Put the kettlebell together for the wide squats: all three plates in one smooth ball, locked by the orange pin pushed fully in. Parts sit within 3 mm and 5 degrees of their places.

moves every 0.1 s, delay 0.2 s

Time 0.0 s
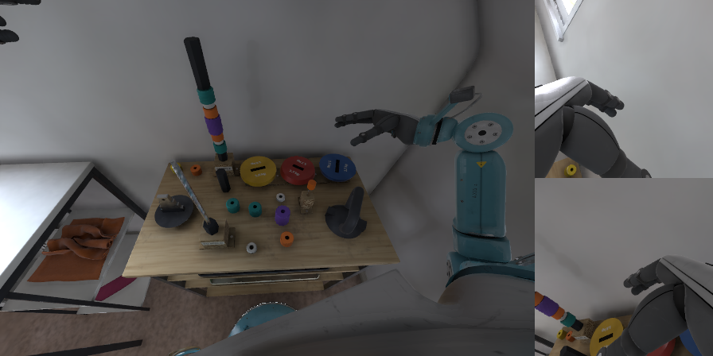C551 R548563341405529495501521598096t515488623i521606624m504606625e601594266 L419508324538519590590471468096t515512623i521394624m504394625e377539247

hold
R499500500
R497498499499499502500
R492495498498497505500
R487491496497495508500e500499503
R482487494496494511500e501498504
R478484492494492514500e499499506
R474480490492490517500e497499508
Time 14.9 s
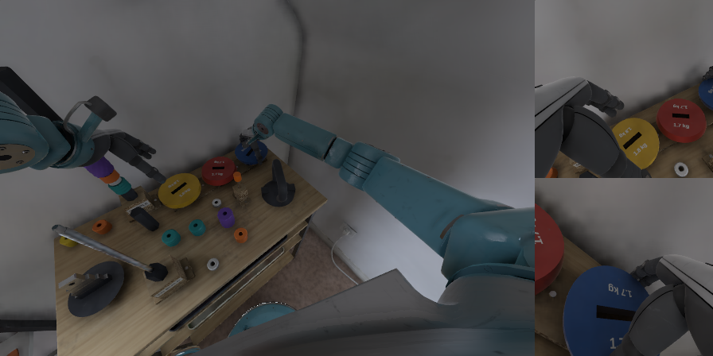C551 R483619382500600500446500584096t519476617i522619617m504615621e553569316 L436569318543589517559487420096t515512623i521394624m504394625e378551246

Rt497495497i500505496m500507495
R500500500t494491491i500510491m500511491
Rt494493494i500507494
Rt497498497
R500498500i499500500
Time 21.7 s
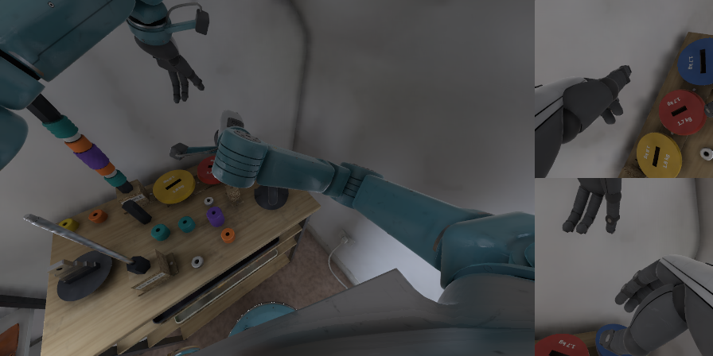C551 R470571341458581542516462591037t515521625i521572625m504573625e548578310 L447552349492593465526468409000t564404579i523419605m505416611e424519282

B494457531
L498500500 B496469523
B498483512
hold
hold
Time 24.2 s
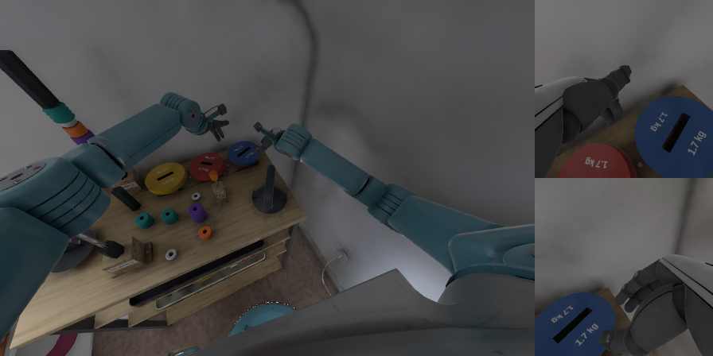C551 R494606373438575524541505591037t515521625i521572625m504573625e573588300 L460607374542591503538485409000t564404579i523419605m505416611e425553282

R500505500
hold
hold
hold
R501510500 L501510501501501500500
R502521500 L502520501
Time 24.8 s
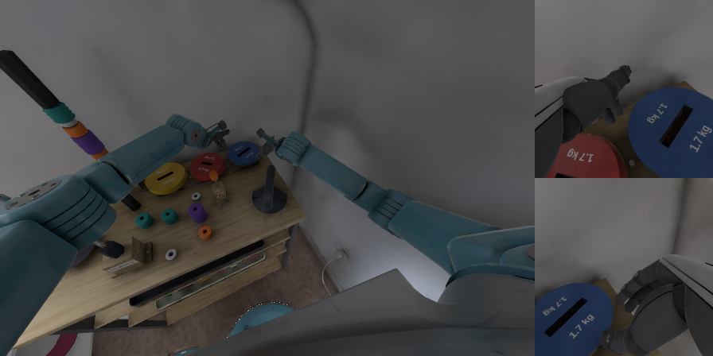C551 R494610373437574523542508590037t515521625i521572625m504573625e573589299 L460613375545589506539486409000t564404579i523419605m505416611e424556281

R501526501 L503526501
R499525501 L503525501
R498521500 L504522499
R498516500 L507516499
R495509502 L509509499
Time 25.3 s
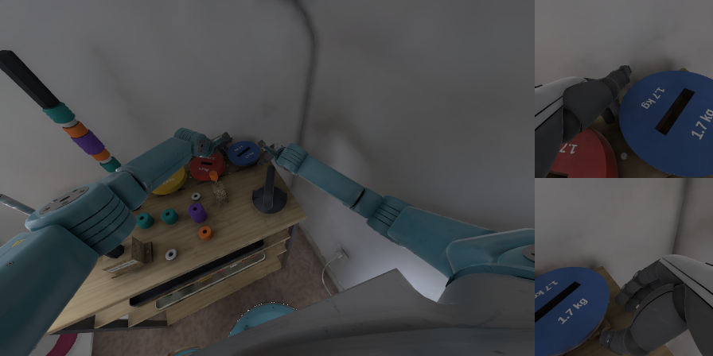C551 R494621373437574523542508590037t515521625i521572625m504573625e572592296 L461624375546589506538487408000t564404579i523419605m505416611e431561280

R492504504 L509504498
R488502504 L510504497
R488501504500501500500 L512504497499501500500
R490501503 L511503497m500500502
R491502502 L509502497i501502499m500500503
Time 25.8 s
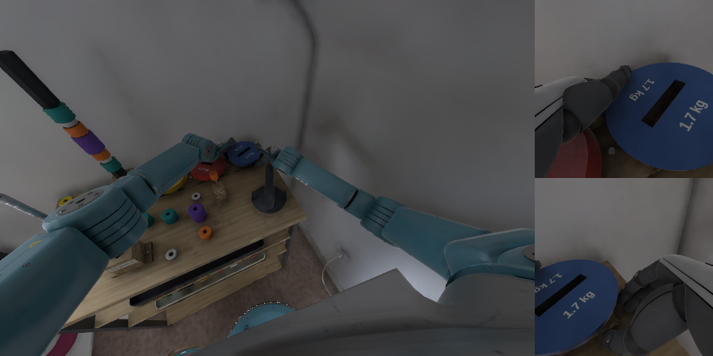C551 R491624375437574522542508591037t515521625i521572625m504573625e569593296 L464626375545589507539488409000t564404579i523418605m505416609e435562280

R492501502 L507501498i501503499
R492499502t501501500 L507500498m500500504
R494496501t502501500 L507498498i501504498
R495493501t503501500 L507496498m499499504
R496491501t504501500 L507494498i501505498
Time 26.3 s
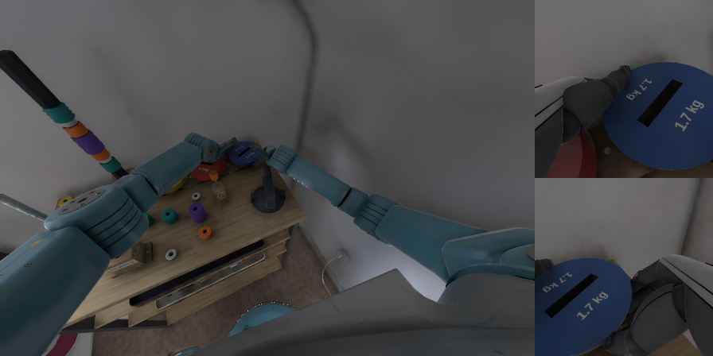C551 R488624376438575522542509590038t512521624i520573625m504573625e565593297 L466626374544590507539488409000t564404579i522418605m505416611e435562280

R496488501t505501500i501498500e500496504 L507491498
R496483500t506501500 L507487498i502505499m500500501
R497481500t507502500 L505484499
R497484500i502497499 Lm500501498
Rt508502500 L505492500
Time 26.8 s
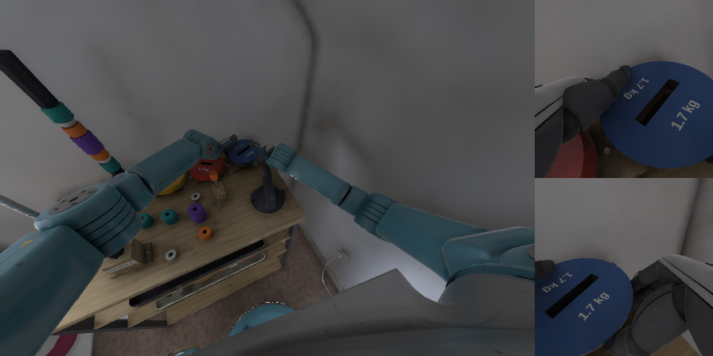C551 R488621375438575522543509590038t512521624i520574626m504573625e565592297 L466623373545589505539486409000t564404579i523419605m504415613e432561280

Rt508502500i502497499 Li501505499m500500498
Rt508502500i501497500
Rt508502500
R497491501t505503500i501500500m500497500 L505493500
R497483500501501501500t503503500i500499500m500499500 L506485500502503500500i502504499
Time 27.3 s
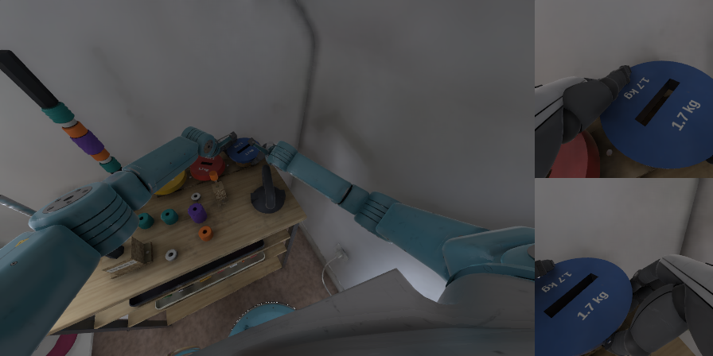C551 R488621375438575522543509590037t513521624i521573625m504573625e565592298 L466622374545589505539485409000t564404579i523419605m504416611e432561280

R499472499501503501500t502503500 L507476500502505500500
R502462496502507501500 L510466501502509500500
R505457494502510500500 L513460501502512500500e495477506
R506455493501511500500 L515456501502513500500e497475507
R506456493501510501500 L515457501502512500500i501504499e501477506
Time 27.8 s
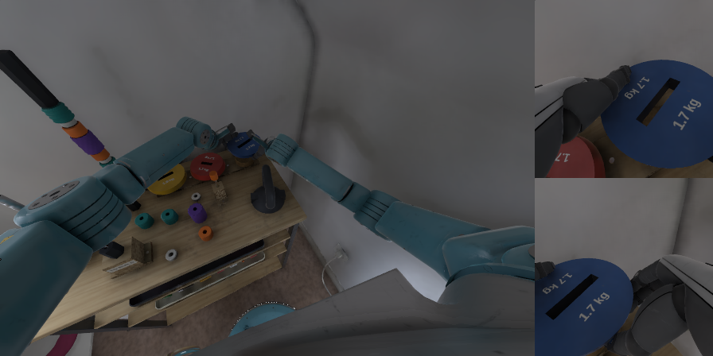C551 R490611374440575527549508587036t510522624i521575626m504572625e565591298 L468613374546589502532485406000t564404579i523420605m504416611e430558281

R506460494501509501500 L515462500502510500500e502480506
R504466495501507501500 L514468499502508500500e501482504
R501477497 L510479499501506500500e502488502
L507489499e502493501
Le500498499
